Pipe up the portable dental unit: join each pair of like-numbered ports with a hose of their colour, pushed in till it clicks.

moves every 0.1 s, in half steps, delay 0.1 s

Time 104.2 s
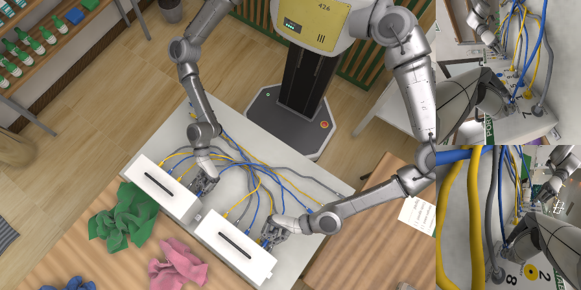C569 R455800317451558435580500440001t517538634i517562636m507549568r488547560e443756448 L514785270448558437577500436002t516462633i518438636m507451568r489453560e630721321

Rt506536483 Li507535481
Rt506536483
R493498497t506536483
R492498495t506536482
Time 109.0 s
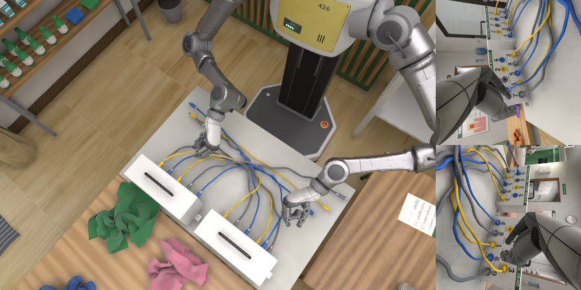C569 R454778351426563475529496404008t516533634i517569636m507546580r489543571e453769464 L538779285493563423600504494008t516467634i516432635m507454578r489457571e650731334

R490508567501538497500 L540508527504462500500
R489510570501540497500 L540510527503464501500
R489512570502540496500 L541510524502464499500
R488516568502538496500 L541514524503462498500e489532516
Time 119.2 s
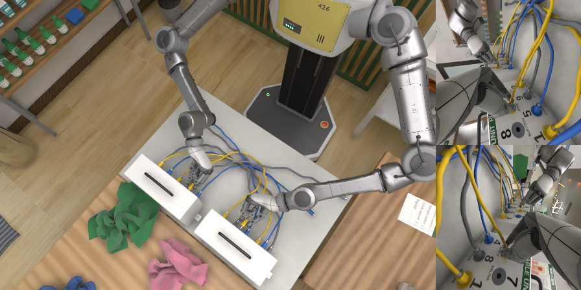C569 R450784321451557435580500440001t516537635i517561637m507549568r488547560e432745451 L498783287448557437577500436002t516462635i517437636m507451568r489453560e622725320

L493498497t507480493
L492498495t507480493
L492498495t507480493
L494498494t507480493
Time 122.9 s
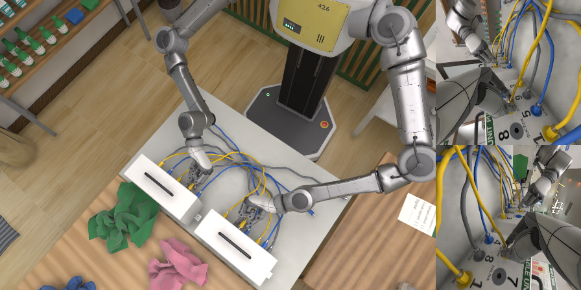C569 R450785321451558435580500440001t516537635i517561637m507549568r488547560e432745451 L496785286448558437577500436002t517461635i519437637m507451568r488453560e620726320

L494496494t504478492i502522491
L495496496t505474490i503526489
Lt505471488i504530487
Lt506467485i507533484
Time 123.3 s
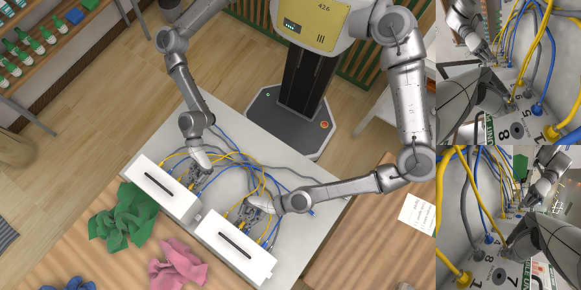C569 R450785321451558435580500440001t516537635i517561637m507549568r488547560e432745451 L495785285448558437577500436001t517461635i517437636m507451568r488453560e619725320

Lt506464483i507536482
Lt507461480i508539479
R498496501 Lt506461481
R497496502 L499494494t507462481
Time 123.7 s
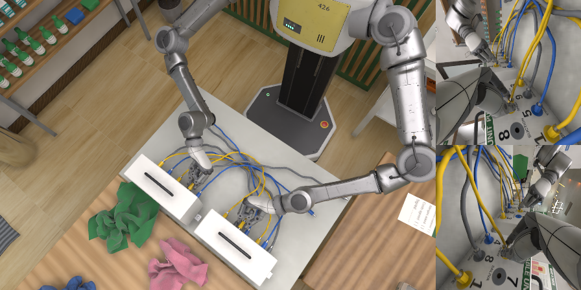C569 R450785321451558435580500440001t516537635i517561637m507549568r488547560e432745451 L495785285448558437577500436000t517460634i517437636m507451568r488453560e619725320

R493496497 L495494491t506462481
R490496492 L492496486t507462481
R486498488 L488498484t507462481
R481498484 L486496481t507462481
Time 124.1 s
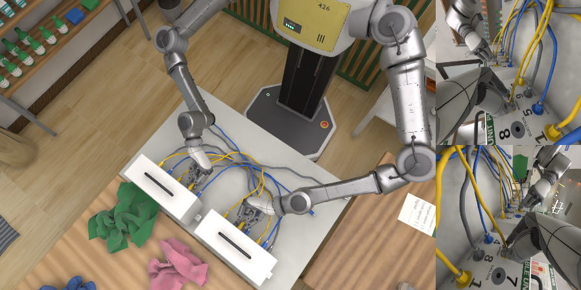C569 R450784321451558435580500440001t516537635i517561637m507549568r488547560e432745451 L495784285448558437577500436000t517460634i517436636m507451568r488453560e618725320

R480498482 L487498480t507462481
R480498482t505540481i509458477 L486498478t505463481i508540478
R480500482t505539481 L485498479t505463481
R481500481t505539481 L484498482t505463481
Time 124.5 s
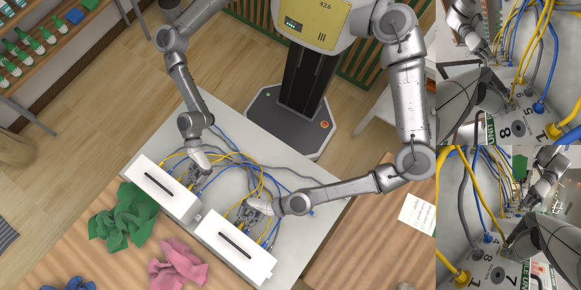C569 R450784320451558435580500440001t516538635i517561637m507549568r488547560e432744450 L494784283448558437577500436000t517460634i517436637m507451568r488453560e616724319

R484502482t505539480 L486498485t505462481
R484502486t505540480 L488500484t505462481
R483500484t505540480 L487500482t505462481
Rt505539481 L487498482t505462481
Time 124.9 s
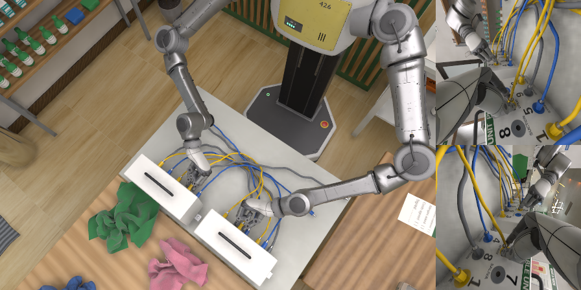C569 R449784319451558435580500440001t516538635i517561637m507549568r488547560e432744449 L494784283448558437577500436000t517460634i517437636m507451568r488453560e616724319

R489500493t505539481 L494498490t505462481
R497500502t505539481 L500498500t505462481
R499498505t505539481 L501498502t505462481
R498498504t505539481 L501498502t505462481
Rt505539481i509458476 Lt505462481
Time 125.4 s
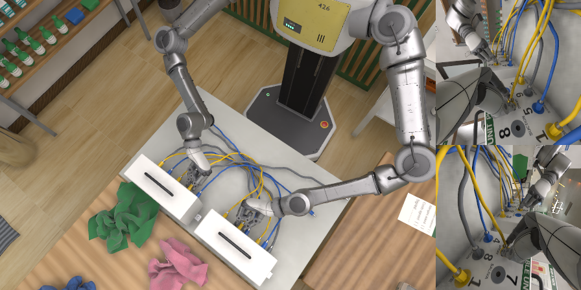C569 R449784319451558435580500440001t516538635i517562637m507549568r488547560e432744450 L494784284448558437577500436000t517461634i517437636m507451568r488453560e617724319

Rt505539481 Lt505462481
Rt504534485i507463482 Lt504467485i507535483
R498498504t502515495i503484494 Lt501486495i502515495
Rt500500499i500501500 L503496501t500501500i500499500
R505492511500502500500t500499500 L507490507
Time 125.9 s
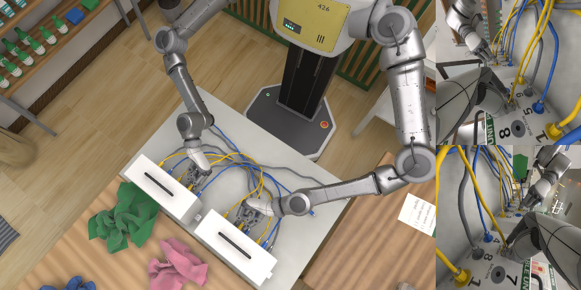C569 R449784320451557434580500440001t516538635i517562637m507549568r488547560e432744450 L494784284448558437577500436001t517461634i517436636m507451568r488453560e618725319

R513484520t500499500i499500500 L515482517500498500500
R520472537499510498500t500499500i500499499 L528472530500492500500t500501500i500501500
R522464552499520498500t500498500i500500499 L540464539501486502500t500502500i500499500
R514470554499530498500t499495500i499505499m500500502r500499502 L541468533503480501500t499505500i499495499m500500502r500501502
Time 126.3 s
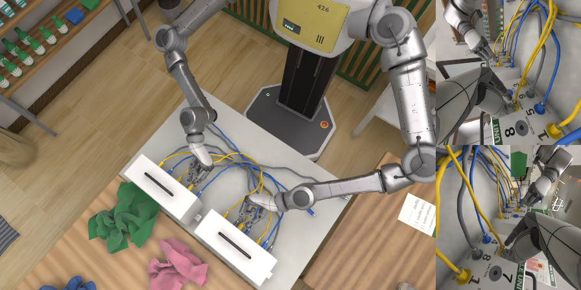C569 R452781325448558437577499436003t516536634i517563637m507549568r488547560e432745454 L498781287451558435580500440003t516462634i517435637m507451568r488453560e622723319

R504480545500536496500t499494500i499507499m500498504r500498505e529542517 L534478521503474501500t499505500m500502504r501502506
R494492541500538496500t499497500i499505499m500498508r500499505e535542511 L528490511503472501500i499497499m499502508r501503507
R489496540501540497500t500500499i500502500m500499504r501499506e538542509 L527496507504474500500m499501504r501502507
R487498543501540497500t500502500m500500502r501499505e538542509 L530498507504474500500i500501500m500500503r500501505
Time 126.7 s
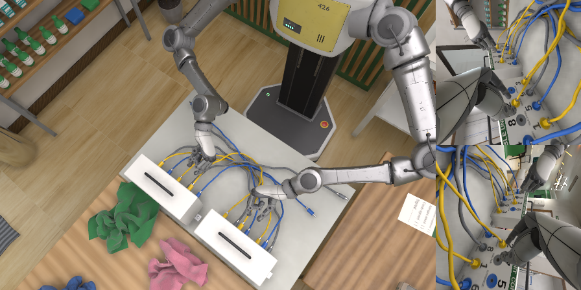C569 R451777335436560452558497419011t515531634i516569636m507547574r488546565e437754459 L506777291463559429589502455010t516467635i516430636m507453574r489456566e630724322

R489500547498540497500i500499500m499500502r501499505e537540508 L534500510503472501500m500500502e512514509
R488502549498540497500r500498503e537538508 L535502511503472501500r500500502e511516510
R486504551501540497500r500499502 L536502509502472499500m500500502
R485504549501540497500m500500502 L536502509502474499500m500500502r500500501
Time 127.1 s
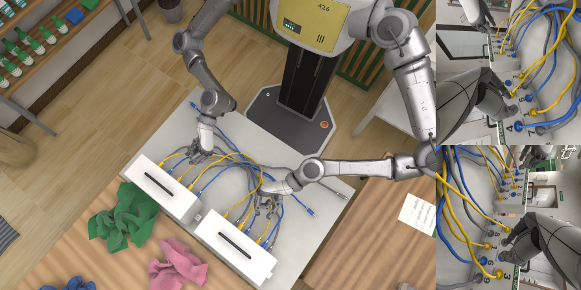C569 R448777346427562471533495406009t516533634i516569636m507547576r489544571e444762462 L514777293478562424597503474009t516468634i516431636m507453576r489456571e633727324

R485504549501538497500m500500502 L536504509503474501500m500500502
R485506552501538497500m500500502 L536504509503472501500m500500502
R483506553501540497500m500500503 L536504509502472499500m500500502
R483506553501540497500 L537504510503472498500m500500502
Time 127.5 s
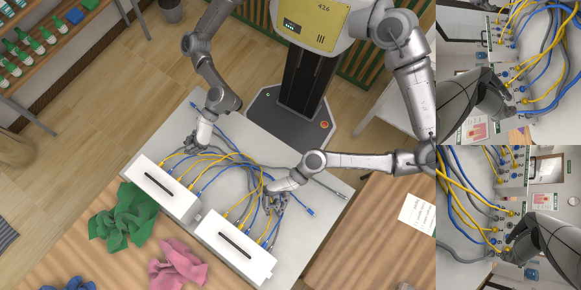C569 R444779357423564492506495400009t516533635i516569636m507546578r489544571e452768464 L522778294493563423600503494009t516468634i516431636m507454578r489456571e636731327

R483506553501540497500m500501502 L538506509504472500500
R481508554501540497500 L537508508503472501500
R481508554501540497500 L537508508502472499500
R481512554501540497500 L537508508502474499500
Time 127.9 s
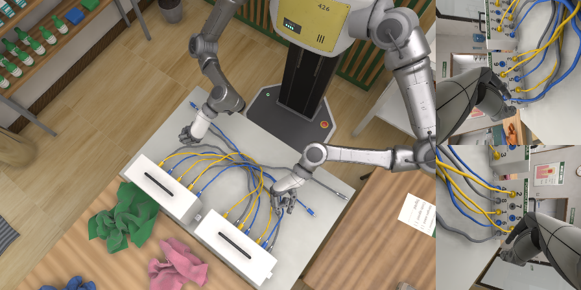C569 R440780369426566514477495403009t516533635i516569636m507547580r489544571e459773465 L531780295508566425599503514009t516468634i516431636m507454579r489456571e638735330

R480514552501540497500e522510498 L537512508503474501500
R480516552501538497500e518510498 L537516508503472501500
R480518552501538497500e521510499 L537518508503472498500
R480522552500540496500e529514498 L537520508503472498500
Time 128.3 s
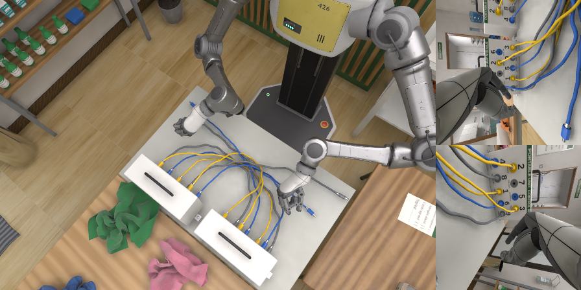C569 R436783379433568531454496411009t516533635i516569636m507547580r489544571e464775466 L539783297521567429595503531009t516468634i516431636m507454580r489456571e639739333

R480524552500540496500e550522498 L537522508502472499500
R480532552501538497500e568530496 L537530508502472499500
R480536552501538497500e576528494 L537536508504474500500
R480544552501538497500e560520494 L536542506504474500500
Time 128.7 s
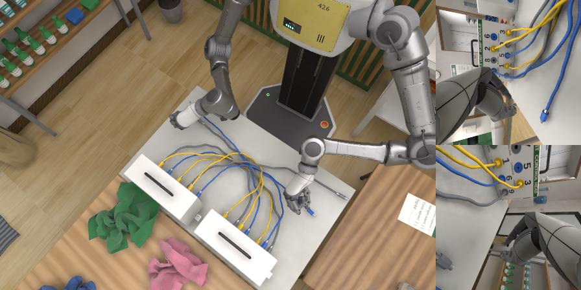C569 R432789392449570550428497430009t516533635i516569636m507547580r489544571e473780467 L548790298536569438586501552009t516468634i516431636m507454580r489456571e639745336

R480550552501538497500 L535546504502472499500e493526519
R484546543501530497500 L528542504502478499500
R489534528501520497500 L519532505502486499500
R495518515500510500500 L509516504500492500500
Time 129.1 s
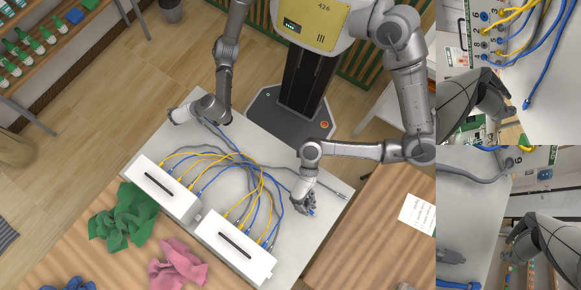C569 R429799402465571561413500450009t516533635i516569636m507547580r489544571e483783467 L556799299547571447575500566009t516468634i516431636m507454580r489456571e638750341

hold
L501498502
hold
hold
R512496497500496500500
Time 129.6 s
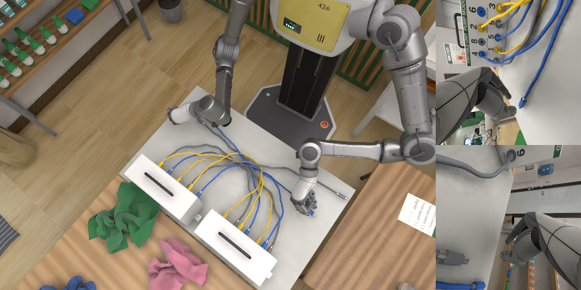C569 R428801403466571562412500452009t516533635i516569636m507547580r489544571e483783467 L557801299548571448574500568009t516468634i516431636m507454580r489456571e638751342

R528494492500490500500
R547492485500484500500
R561492481500480500500
R566494478500478500500
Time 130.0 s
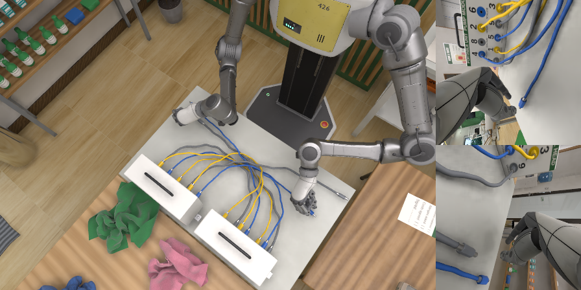C569 R434800401462571559415500447009t516533635i516569636m507547580r489544571e486784468 L556801299548571448574500567009t516468634i516431636m507454580r489456571e638751342

R565498479500478500500
R559504481502480499500e515504505
R553506484502482499500e509504504
R539506488500486500500
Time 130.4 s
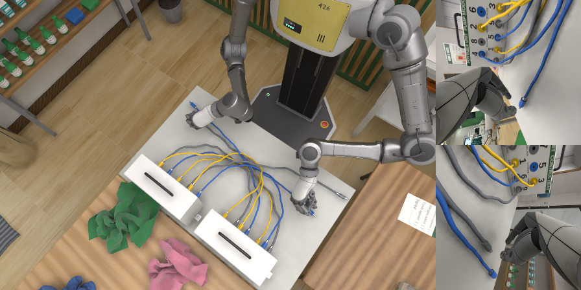C569 R448800396452570552426500432009t516533635i516569636m507547580r489544571e490785470 L557801299548571448574500567009t516468634i516431636m507454580r489456571e638751342

R526504493499490498500 L499498503
R515502498
hold
hold
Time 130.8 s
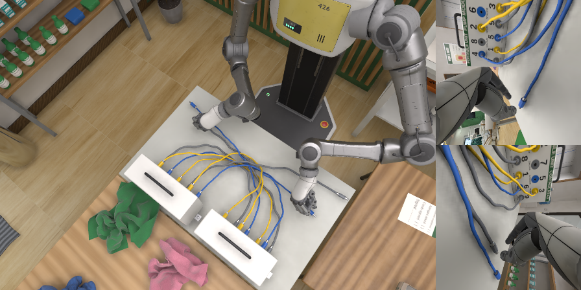C569 R453800394449571549431500428009t516533635i516569636m507547580r489544571e492786470 L557801299548571448574500567009t516468634i516431636m507454580r489456571e638752342

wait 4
R497500502
hold
hold
hold
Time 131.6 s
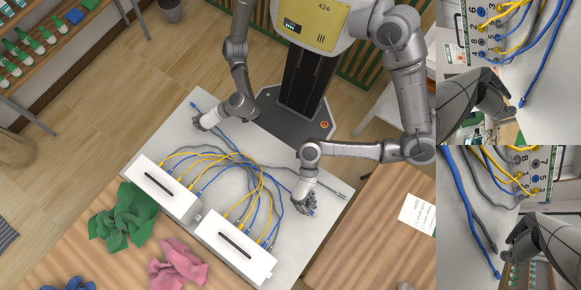C569 R453801394449571549430500428009t516533635i516569636m507547580r489544571e492786470 L557801299548571448574500567009t516468634i516431636m507454580r489456571e638752342

R502502503504498507500 L500502504495500496500
R504508502510498513500 L501508506489500490500
R503520501514498515500 L502518508484502486500
R503528501517498516500 L501528509483502484500
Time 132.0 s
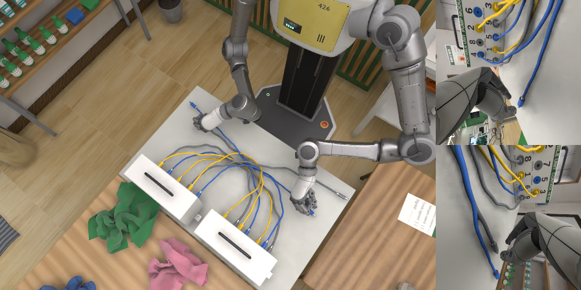C569 R453801394446567551431500428009t516533635i516569636m507547580r489544571e492786470 L557801300550567445574500568009t516468634i516431636m507454580r489456571e637753342

R501532502512498512500 L501532506487500489500
R501530502 L499528503492500495500
R501522502501498502500 L499522503
R501514502 L500514504e493500497
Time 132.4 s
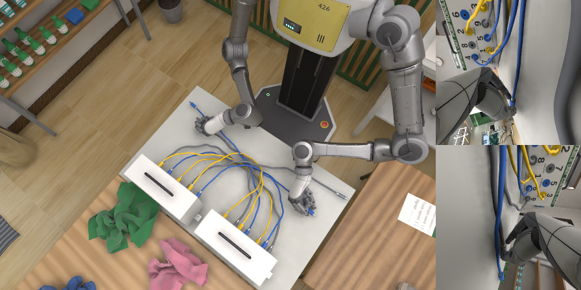C569 R453808394440557556432500427009t516533635i516569636m507547580r489544571e492785470 L557808300555558439574500567009t516468634i516431636m507454580r489456571e633756344

Le495498496
Ri500499500 L501504502502500499500
hold
hold
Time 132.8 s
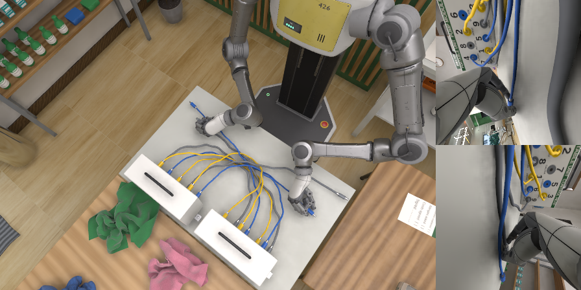C569 R453809394439557555433500426009t516533635i516569636m507547580r489544571e492785470 L557809300555557439574500567009t516467634i516431636m507454580r489456571e632756344

Rt501504500i501495500 Lt501496500i501505500
R499502503t501506500i501493500 L501502502t501495500i501506500
Lt501494500
Rt501507499i501491499 L501502502t501493499i501509499
Rt501508499i501490499 Lt501493499i501509499
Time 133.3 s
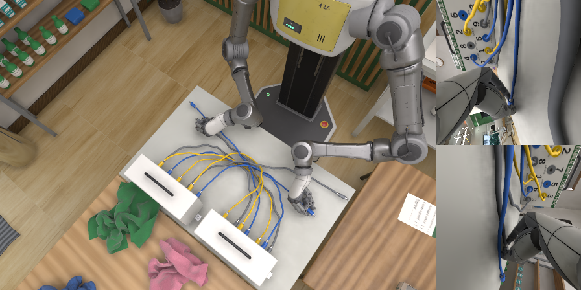C569 R453809394439557555433500426005t516535635i516566637m507547580r489544571e492785470 L557809300555557439574500567006t516465635i516433636m507454580r489456571e632756344

R499500503 L501500502t501493499i501509499
R499490503t501509497i502489496 L501490502t501491497i502511496
R498476501500498500500t503523491i505476489m500500497r500500497 L499476503500502500500t502478492i504524490m500499498r500500497
R499452494500490500500t504535484i507466482 L492450502499508498500t504466484i507534482m500500496
